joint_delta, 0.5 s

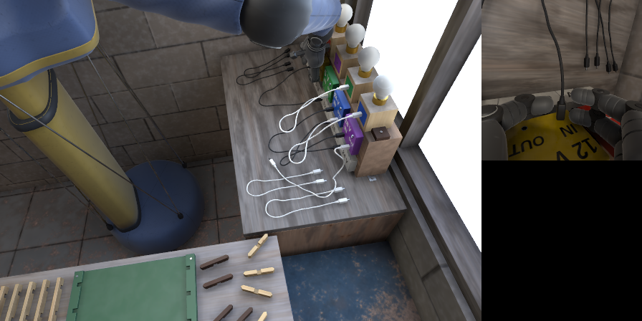R joints 79 43 -112 90 -35 3 59, 827 -186 883, 17 44 -88, 20 86 47, 21, tips 0 -22 159, 15 21 160, -15 21 160. Torso joints 906. Camera 297 -1047 1683, 14 57 -81, 93 -36 -10

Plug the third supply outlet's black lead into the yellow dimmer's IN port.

R503505503506496500500499t500500500i500500500m500499500
